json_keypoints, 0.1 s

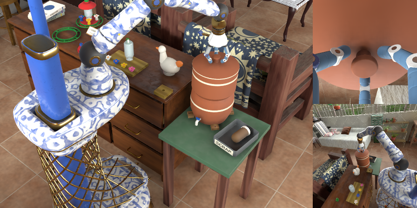R 575 -270 363, 5 0 -100, 94 -35 5, 46, tips 0 -32 146, 26 15 146, -26 15 146. Base. Camera -713 -1103 1412, 54 52 -66, 68 -73 -1
{"arm": {"points": [568.2, -269.2, 483.3, 544.1, -258.2, 361.7, 605.5, -281.2, 365.2], "thumb": [0.0, -32.4, 146.0], "index": [26.0, 15.1, 146.0], "middle": [-26.0, 15.0, 145.8]}, "base": [0.0, 0.0, 0.000]}

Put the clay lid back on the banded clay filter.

{"arm": {"points": [568.3, -269.0, 485.0, 541.6, -256.7, 363.3, 608.1, -282.7, 367.1], "thumb": [0.0, -33.8, 146.6], "index": [29.0, 16.7, 146.1], "middle": [-28.9, 16.4, 145.7]}, "base": [-0.1, 0.0, 0.000]}
